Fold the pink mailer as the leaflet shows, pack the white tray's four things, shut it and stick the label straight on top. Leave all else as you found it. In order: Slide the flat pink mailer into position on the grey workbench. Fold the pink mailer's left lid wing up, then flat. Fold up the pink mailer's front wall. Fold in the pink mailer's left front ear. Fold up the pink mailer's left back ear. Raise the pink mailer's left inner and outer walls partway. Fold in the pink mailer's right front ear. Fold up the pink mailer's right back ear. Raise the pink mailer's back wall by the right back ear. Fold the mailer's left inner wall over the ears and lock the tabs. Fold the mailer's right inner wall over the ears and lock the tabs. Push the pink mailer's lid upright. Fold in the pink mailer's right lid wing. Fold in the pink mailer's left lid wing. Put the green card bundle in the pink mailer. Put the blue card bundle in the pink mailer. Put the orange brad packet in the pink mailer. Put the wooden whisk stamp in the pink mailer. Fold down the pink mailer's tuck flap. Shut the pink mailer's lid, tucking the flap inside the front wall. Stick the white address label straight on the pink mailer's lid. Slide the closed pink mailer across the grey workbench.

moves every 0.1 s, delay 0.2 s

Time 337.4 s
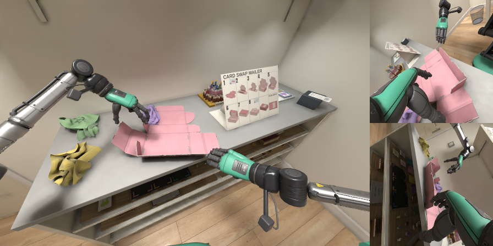C541 R536610313496583556409474531078t515500624i521593626m504593625r488594622l473595607e627539244 L447584347500600500400500491096t515512622i524396625m506394625r490460566l479461559e398557272 E494533

Rt500490498i495510498m502462459r502452454l507446477
Rm503480466r502471453l505459454
Rr501492470l502485460
Rm500498493l499501478
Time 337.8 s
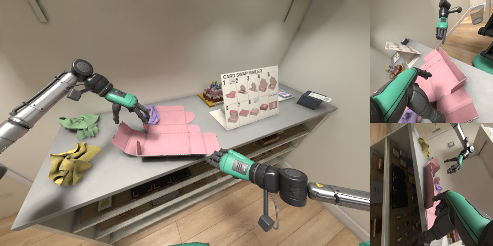C541 R536610313495583556409474531071t515490623i516605624m506547589r489542586l478544594e627539243 L447584347500600500400500491096t515512622i524396625m506394625r490460566l479461559e398557272 E494533

Rt500499500m500499494r500501497l500501494
Rr500500498l501499497
Rl501500498
Rt500510502i500496501l500500498 L503503500t500489502i500504501m500505501
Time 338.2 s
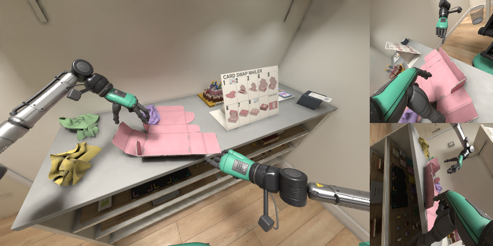C541 R536610313496583556409474531072t515488623i515606624m506543576r490540567l478539562e627539243 L447584347500600500400500491096t515512622i524396625m506394625r490460566l479461559e398557272 E494533

Rt500516502i500491502 L512512501500500501500t500488502i500509501m500510501
Rt500516501i500488501l500500499 L522523502500500502500t500493502i500505501m500501501
Rt500511500i500492499 L532533504499500503500t500485501i500502500m500505500r500500498l500500499
Rt500510500i500495499 L537538505500500504500t500498500i500492498m500502499r500501500l500501500
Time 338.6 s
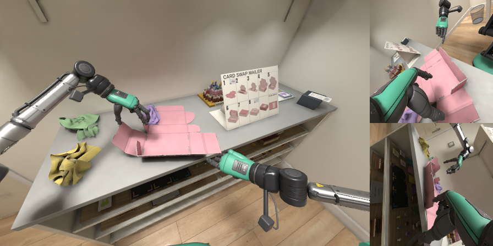C541 R536610313496583556409474531055t515500625i515596627m506543574r490540566l478539560e627539244 L450587347499600500400499491084t515502624i523406628m506400626r490460566l479461559e400559273 E494533

Rt500507500i500493499 L540540505500500504500i500497497
Rt500502500i500499500 L538539504500500503500i501500497m500504499r500500501l500500501
Rt501512499i501487500m500500499r500500499l501500499 L532534503500500502500t500488500i500499500m500507500r500499499l500500499
R500501502t500501500i500497500m500501500r501500500l501500500 L523528502501500502500t500501500i500493500m500501501r500499500l500499500e514506505
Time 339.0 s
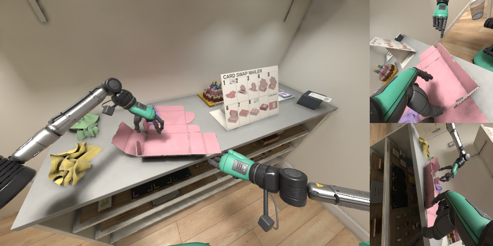C541 R535610313496583556409474531039t515511625i515587625m506543574r490540566l478539560e627539243 L465603349494600499401494491080t515499625i523405627m506402625r490460566l479461559e410564277 E494533

R500506507t499500500i500496500r500500501 L513521501i500502499m500500501
R499510512501500500500t499496500i499500500m500500501r500500501 L505517501i500503499l500500501
R494511511t500499500 L501517500500500500500m500501500
R487509508502500501500 L500517500i500501500
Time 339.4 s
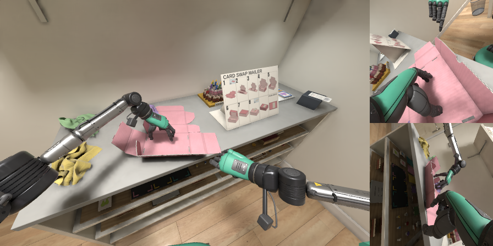C541 R535612316496582556409474531034t515514624i515581626m506544574r490540566l479539560e627541246 L473614350491600500401491491078t515498625i523405626m506406626r490459566l479461559e414567278 E494533

R481504507 L500517500i500502500
R481498509501500500500 L499517499
R490492517499500499500 L498517499
R499489524496501499500
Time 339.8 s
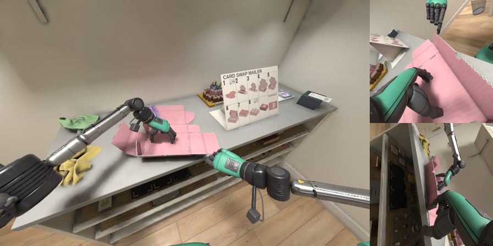C541 R530615320495581558409472531033t515513624i515580626m506544575r490540566l479539560e624547254 L474618351493600500401493491078t515500625i524406625m507409625r490459566l478461560e415569278 E494533

R500487528491502498500 Li501501500m500497501
R496487528489502497500e492493524 Lm499496501
R491489527490501496500
R487491526493502496500 Lm499495501
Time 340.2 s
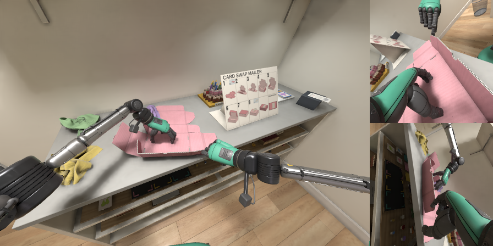C541 R528610329498586552409477534033t515513624i515579626m506544575r490540566l479539560e622546261 L474618351496600501401496491077t515500625i524407625m507409625r490459566l478461560e415569278 E494533

R482493522495502496500 Lm499494502
R478494518496502496500i500502499
R475495512497503496500i500503499 Lm499493502
R473496505498503496500
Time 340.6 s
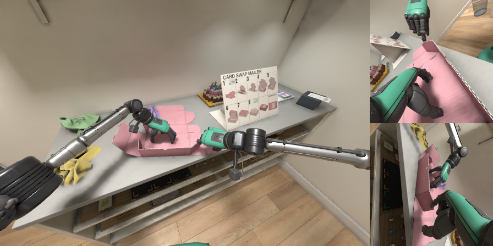C541 R522607337504590543408486538032t515513624i515578626m506544575r490540566l479539560e615546273 L474618351496600501401496491077t515500625i524406625m507409624r490459566l478461560e415569278 E494533

R473496497499503496500i500504500 Li501501501m499492502
R475498491500502496500e482503520
R477502486503501497500e483505516 Lm498491502
R479505484504501498500i500502501
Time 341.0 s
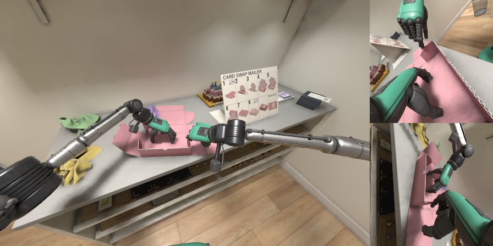C541 R512605338512591541410493542033t515513624i515580625m506544575r490540566l479539560e607548283 L474618351496600501401496491077t515500625i524406625m507409625r490459566l478461560e415569278 E494533

R482507482 Lm498491502
R487507485501500500500 Lm498490502
R493505492
R500502501500499501500i500499500
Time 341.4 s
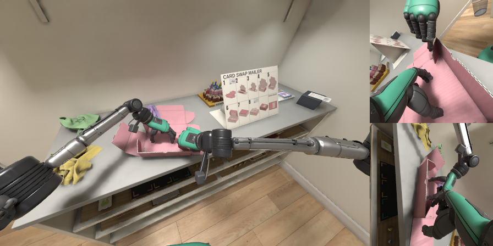C541 R504606330514589544410493543034t515513624i515582626m506544575r490540566l479539560e602551286 L474618351496600501401496491078t515500625i524406626m507409625r490459566l478461560e415569278 E494533

R508499511501498503500 Lm498489502
R514496519501498504500 Li501502500
R518496522498498503500i500499500 Lm497489501
R520497521496499502500i500499500 Li501503500m497488501
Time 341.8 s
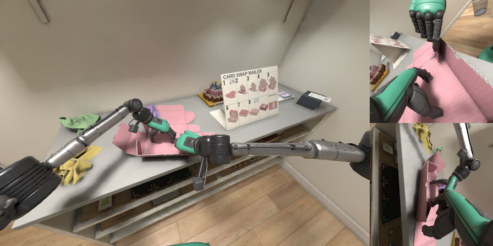C541 R505606331511588546409490541034t515513624i515582626m506544575r490540566l479539560e605550284 L474618351496600501401496491078t515500625i524406626m507408625r490459566l478461560e415569278 E494533

R522499518496499501500
R524501514497500500500 Lm497487502
R526503507498500500500
R525501501 Li501503501m497487502
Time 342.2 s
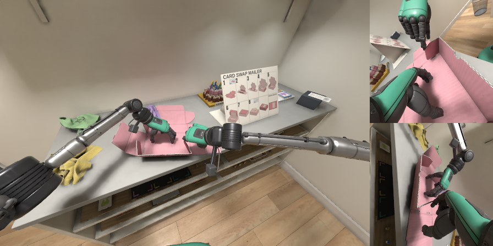C541 R513605338508590543409490540034t515513624i515581626m506544575r490540566l479539560e610546279 L474618351496600501401496491078t515500625i524406625m506408625r490459566l478461560e415569278 E494533

R520491497 Lm497486502
R514483502499500501500
R507484517496501503500 Lm497485501
R503491534493502506500e492492512
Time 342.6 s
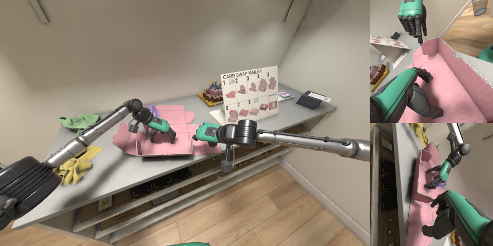C541 R522602338508590542409490540034t515513624i515581626m506544575r490540566l479539560e616543273 L474618351496600501401496491078t515500625i524406626m506408625r490459566l478461560e415569278 E494533

R498501547490502508500e485494522
R496510554489502509500 Lm498485501
R494516555489502510500 Li500504500m498484501
R494517555490502510500
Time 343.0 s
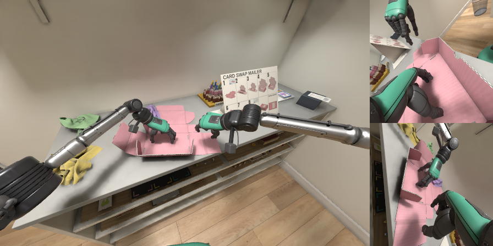C541 R523600351501595532411486543034t515513624i515581626m506544575r490540566l479539560e610542281 L474618351495600501401496491078t515500625i524406626m506408625r490459566l478461560e415569278 E494533

R494516554491502509500
R494514550491502509500
R495511541492502508500 Lm498483501
R497508530494501506500
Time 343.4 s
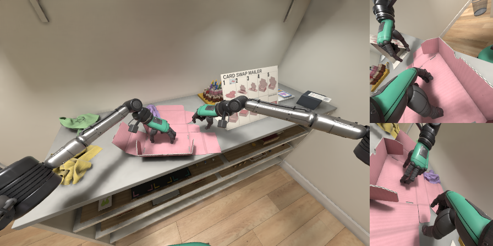C541 R519606372489598518414481548034t515513624i515581626m506544575r490540566l479539560e597548292 L474618351495600501401496491077t515500625i524408625m506408625r490459566l478461560e415569278 E494533

R499505517 Li500502501
R500504507 L499516500m498482501
hold
Li499501500
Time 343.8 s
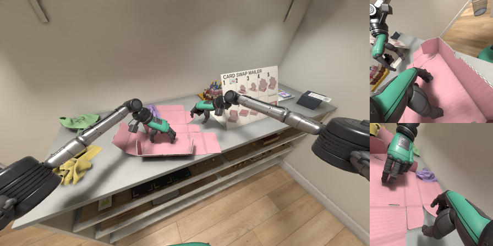C541 R518608382482598511416479551034t515513624i515581626m506544575r490540566l479539560e589552295 L474618351496600501401496491077t515500625i524408626m506407625r490459566l478461560e415569278 E494533

Lm498483500
hold
R500503503 Lm498482500
R501504505
R501504505 Li499501500
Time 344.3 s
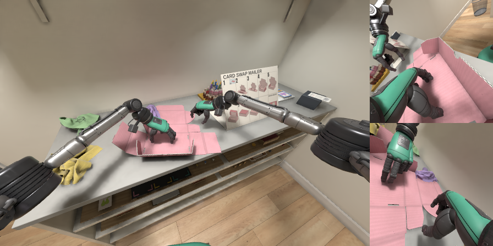C541 R518608382482598512416479551034t515513624i515581626m506544575r490540566l479539560e589552295 L474618351496600501401496491078t515500625i524407626m506407625r490459566l478461560e415569278 E494533

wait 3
Rt500499500i500502500
Rt500492501i500509501
Rt500483501i500518500
Rt500479499i500520498 Li500501500
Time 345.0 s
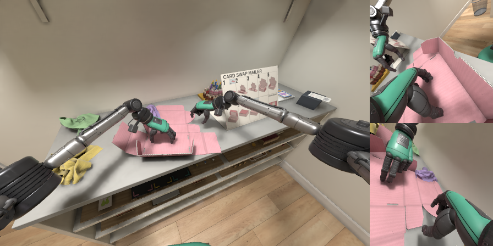C541 R518608382482598512416479551038t515511625i515584626m506544575r490540566l479539560e589552296 L474618351496600501401496491078t515500625i524407626m506407625r490459566l478461560e415569278 E494533

Rt501483497i501514497 Li500501499
hold
Rt500496499
Li500499501
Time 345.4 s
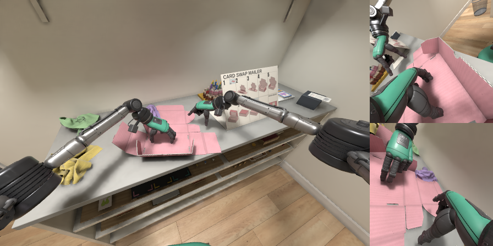C541 R518608382482598512416479551069t515489623i515603625m506544575r490540566l479539560e589552296 L474618351496600501401496491078t515500625i524408625m506407625r490459566l478461560e415569278 E494533

hold
Rt500504501i500496500
Rt500509502i500490501
Rt500513501i500490500
Rt500512500i500493498 Li500499500
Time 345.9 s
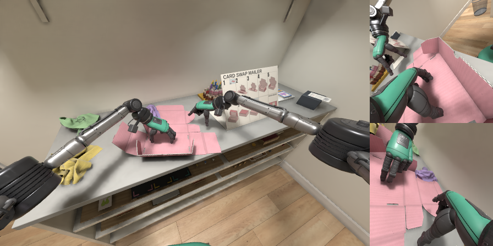C541 R518608382482598512416479551066t515489623i515598626m506544575r490540566l479539560e589552296 L474618351496600501401496491078t515500625i524407626m506406625r490459566l478461560e415569278 E494533

Rt500507499i500492490
Rt500504497i500489483
Rt500507491i500491484
Rt501511483i500498493 Li500499499
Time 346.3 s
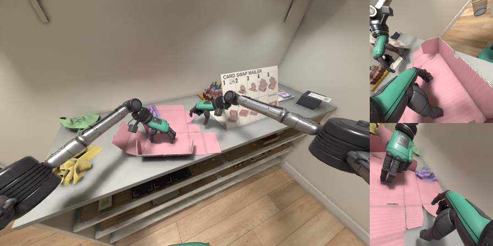C541 R518608382482598512416479551045t515503624i515584620m506544575r490540566l479539560e589552296 L474618351496600501401496491078t515500625i524407626m506406625r490459566l478461560e415569278 E494533

Rt501510489i500500501
Rt499508501i501492497m500500498r500500498l500500499
Rt499498501i500499498m500500499r500501500l500501500
Rt499501498i500499500 Li500500501
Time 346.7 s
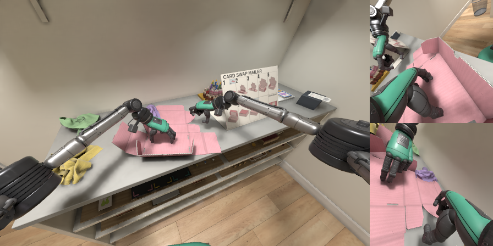C541 R518608382482598511416479551030t516516611i516578610m506543574r490540566l479539560e589552296 L474618351496600501401496491079t515500625i524406625m506406625r490459566l478461560e415569278 E494533

R500505502t500499493i499504501m500500501r500500501l500500501 Lm497483501
R501514502i500502500
R501523502 Li500501500
R501525502e495508500
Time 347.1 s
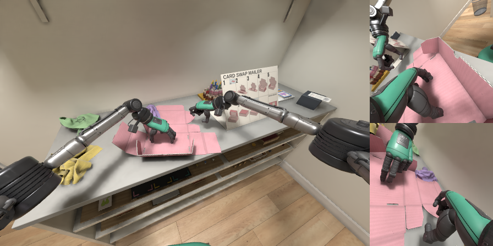C541 R518609382482598512416479550029t516517609i516577608m506543574r490540566l479539560e588553296 L474618351495600501401496491079t515500625i524406626m506406625r490459566l478461560e415569278 E494533

R500521502
R500518502 Li500501500
R500517502
R499516503 Li500501500
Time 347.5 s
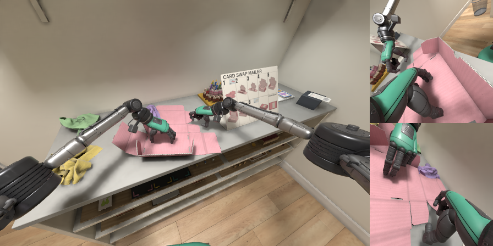C541 R518618382482598511416479550030t516516607i516578608m506544574r490540566l479539560e586557296 L474618351496600501401496491079t515500625i524406625m506407625r490459566l478461560e415569278 E494533

R499514503
R500509502
hold
hold
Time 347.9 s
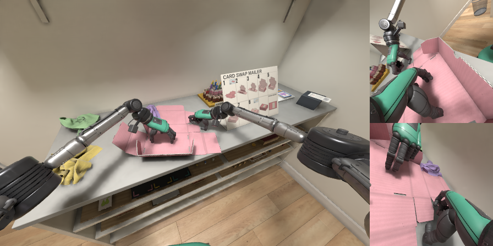C541 R517623382482598512416479551030t516516607i516578608m506544574r490540566l479539560e584559296 L474618351495600501401496491078t515500625i524407625m506406625r490459566l478461560e415569278 E494533

R497504502t501499500
R494504502
R492503502
R492503502
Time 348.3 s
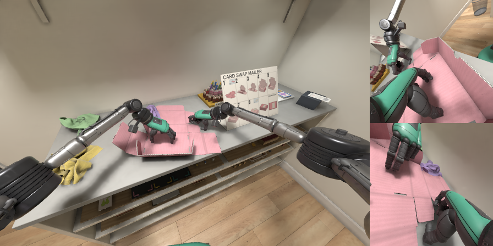C541 R517623382482598512416479551030t515516607i516578608m506544574r490540566l479539560e584559296 L474618351495600501401496491078t515500625i524407625m506407625r490459566l478461560e415569278 E494533

hold
R494503501
R495499501500500502500t503502499 Li501500500m498482500
R495495501501500503500t504503499
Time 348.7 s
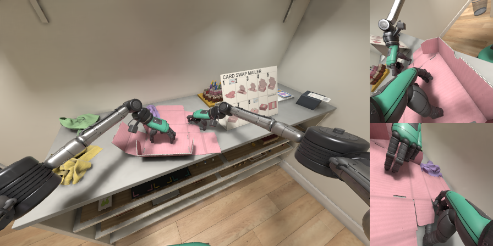C541 R515622382483598512416479551032t514514607i516578608m506544574r490540566l479539560e583559296 L474618351495600502401495491077t515500625i524408625m506407625r490459566l478461560e414569278 E494533

R494490501501500504500 Li501499500
R493486501502500504500t504504499 Li500499500
R491485501502500505500t504504498
R488484501503500506500t504505498
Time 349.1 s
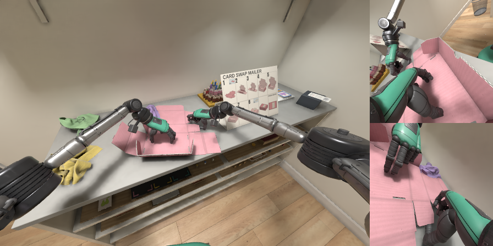C541 R515619382479597513417476550032t514514608i516578608m506544574r490540566l479539560e586558295 L474618351495600501401495491078t515500625i524408625m506407625r490459566l478461560e414569278 E494533

R486485500503500507500e505497498 Lm498482500
R485487500503500507500e504498499
R484490500503500506500t503502499
R485492501503500505500 Lm498484501
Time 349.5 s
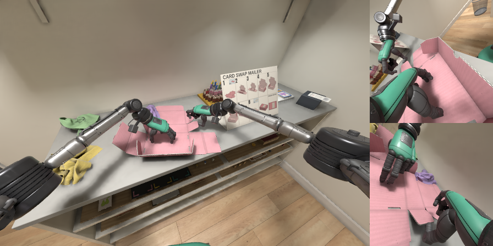C541 R512612382472594518419467549028t516518606i516578608m506544574r490540566l479539560e588557294 L474618352495600501401495491079t515500625i524407625m506405625r490459566l478461560e414569278 E494533

R492494502t501499500 Lm498485501
R497499502500500502500t500499500
Rt499498500 Lm498486501
Lm498486501
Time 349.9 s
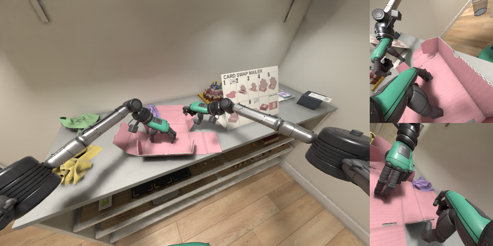C541 R507608381467592521421461547027t519518606i516578608m506544574r490540566l479539560e589558294 L474618351496600501401496491080t515500625i524406625m506405625r490459566l478461560e415569278 E494533

Rt498498500 Li500501500m498486501
R501502502 Lm498487501
R505504502498497496500 Lm498487502
R511508502495493491500t499499500
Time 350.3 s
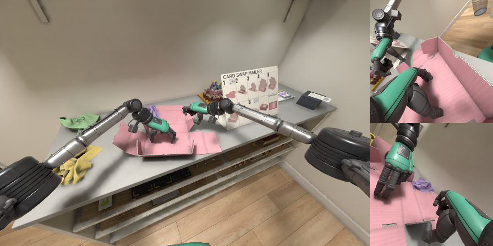C541 R507608381466592521421460547029t517517607i516578608m506544574r490540566l479539560e589558294 L474618351496600501401496491079t515500625i524406625m506405625r490459566l478461560e415569278 E494533

R516512502494492490500
R518515501495493491500t499499500 Lm499487501
R519517500496495493500
R516518500497496495500
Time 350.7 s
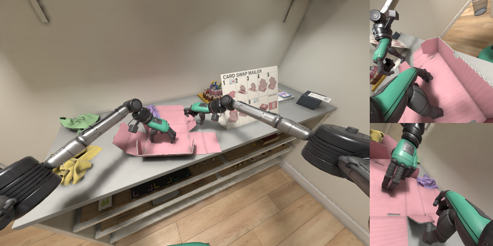C541 R512611381475596513414472542030t516516607i516578608m506544574r490540566l479539560e586557296 L474618351496600502401496491079t515500625i524407625m506406625r490459566l478461560e415569278 E494533

R509521500498497498500
R500522501500497500500t501500500
R491516501500498500500 Lm499488502
R483506499499499499500
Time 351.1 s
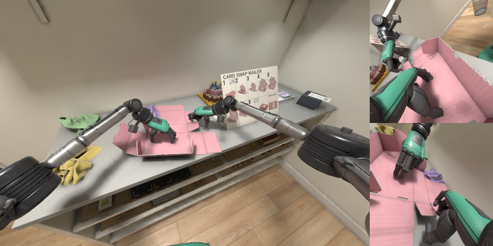C541 R517618380479597509410477538030t515516607i516578608m506544574r490540566l479539560e583559296 L474618351496600502401496491079t515500625i524407625m506406625r490459566l478461560e414569278 E494533

R481493499
R482485500 Lm498488502
R483482501500500499500e498487505
R480485501e495487506
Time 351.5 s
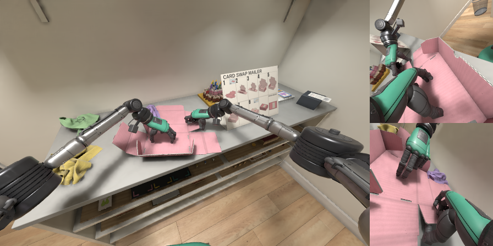C541 R511618379480598508409478537030t516516607i516578608m506544574r490540566l479539560e581558297 L474618351496600502401496491079t515500625i524407625m506406625r490459566l478461560e415569278 E494533

R477489501
R475494500
R474499500t499501500
R474505500
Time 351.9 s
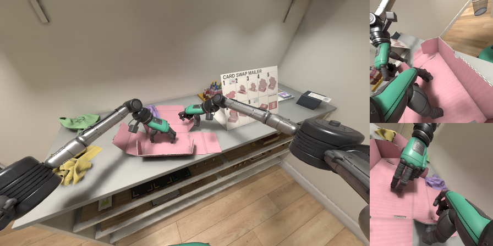C541 R502612378481598508409479537030t516516607i516578608m506544574r490540566l479539560e578555300 L474618351496600502401496491078t515500625i524407625m506406625r490459566l478461560e415569278 E494533

R475511501
R478516501
R482520501
R486522501
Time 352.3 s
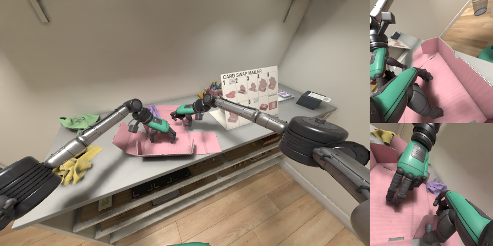C541 R492614377481598508409479536030t515516607i516578608m506544574r490540566l479539560e570556301 L474618351496600502401496491078t515500625i524407625m506406625r490459566l478461560e415569278 E494533

R495511502t501500500
R505494502e506494501
R515484504e516488500 Lm499488501
R520483503
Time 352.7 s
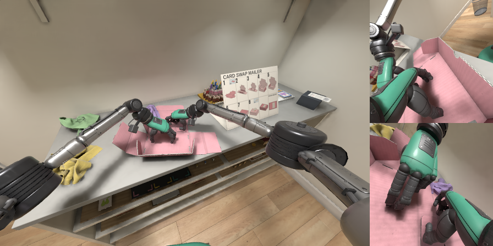C541 R487619377481598508409479536029t516516607i516578608m506544574r490540566l479539560e568558301 L474618351496600502401496491078t515500625i524407625m506406625r490459566l478461560e415569278 E494533

R523488503
R524492504 Lm499489502
R525498504
R526503504
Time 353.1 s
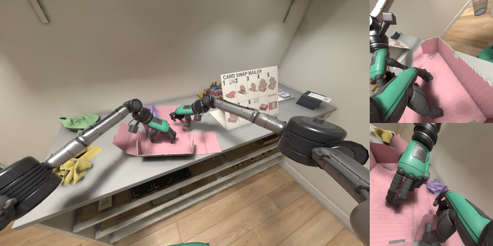C541 R495612378481598509409479537029t516516607i516578608m506544574r490540566l479539560e576555300 L474618351496600502401496491079t515500625i524407625m506406625r490459566l478461560e415569278 E494533

R522499509497502501500
R517490515493504502500 Li499499500
R510482517489507503500 Lm499489502
R507478516486511503500
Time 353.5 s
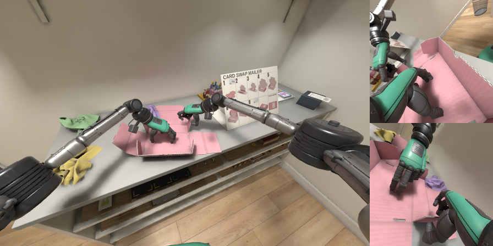C541 R505611380480598507410479539029t516516607i516578608m506544574r490540566l479539560e578555299 L474618351496600502401496491078t515500625i524407625m506406625r490459566l478461560e414569278 E494533

R505479510484512504500
R505483504484512504500e498486504 Li501500500
R505489499484512504500
R504493496484513504500
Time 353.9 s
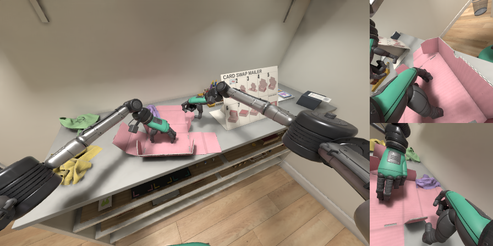C541 R508602383475596490418484555029t516516607i516578608m506544574r490540566l479539560e575549302 L474618351496600502401496491079t515500625i523406625m506406625r490459566l478461560e415569278 E494533

R503496493484513504500
R502497492484512504500
R501497493484512504500
R501498493484512504500
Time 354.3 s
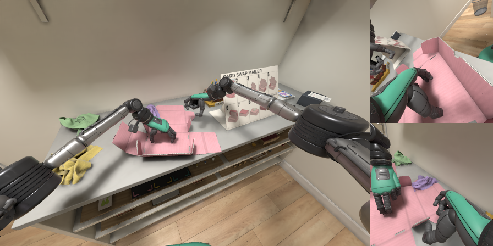C541 R509598380466591475430494572029t516516607i516578608m506544574r490540566l479539560e578547301 L474618351496600502401496491079t515500625i524406625m506406625r490459566l478461560e415569278 E494533

R500498494484512504500
R500498494483512504500
R498498495483512504500
R498498496484512504500
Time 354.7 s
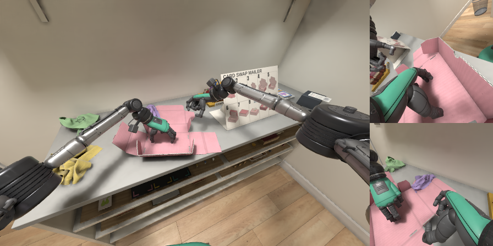C541 R508595376456581462444508583029t516516607i516578608m506544574r490540566l479539560e581546300 L474618351496600502401496491079t515500625i524406625m506406625r490459566l478461560e415569278 E494533

R498497498484512504500 Lm498490502
R498497498484512504500e503495499
R498498499489509503500
R499500501495504502500
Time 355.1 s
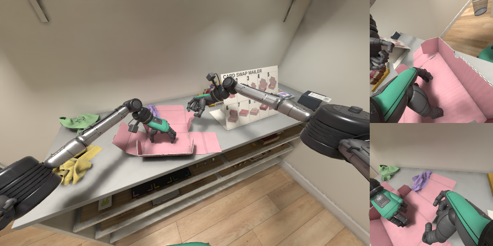C541 R507593373444568453458525587029t516516607i516578608m506544574r490540566l479539560e582546300 L474618351496600502401496491079t515500625i524406625m506406625r490459566l478461560e415569278 E494533

hold
hold
Lm499490502
hold
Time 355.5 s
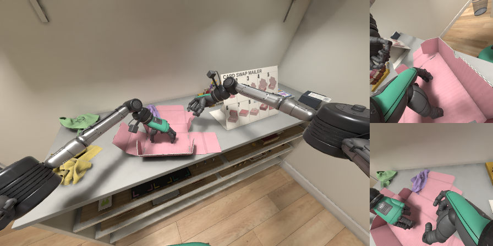C541 R506592372440564452463531588029t516516607i516578608m506544574r490540566l479539560e583545300 L474618351496600502401496491079t515500625i524406625m506406625r490459566l478461560e415569278 E494533

hold
R500501502
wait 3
Rt500499500i500501500
Rt501494506i499509504m500502507r500500502
Rt501480512i500527506m499515527r499504520l501497507
Rt501465509i503540502m498553540r496531544l498511533
Rt498457495i505536496m498576526r495574540l493550543
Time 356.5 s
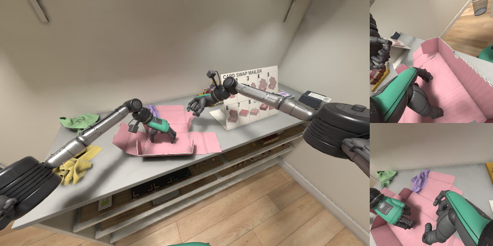C541 R506592372440564452463531588037t517512611i515584611m506544579r490540568l479539560e583545300 L474618351496600502401496491079t515500625i524406625m506406625r490459566l478461560e415569278 E494533

Rt497468487i505521494m499569503r497577517l490585514
Rt497484489i503511495r501553495l491570490
Rt500495494r502523490l498533482
Rr502511494l500509490
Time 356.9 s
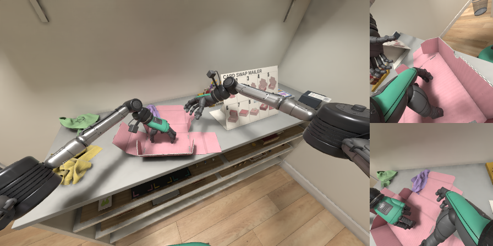C541 R506592372440564452463531588096t515466609i520626609m504624612r486615612l470606600e583545300 L474618351496600502401496491079t515500625i524406625m506406625r490459566l478461560e415569278 E494533

R500505502l501504495
R500516502
R500527502
R500533502t499500500
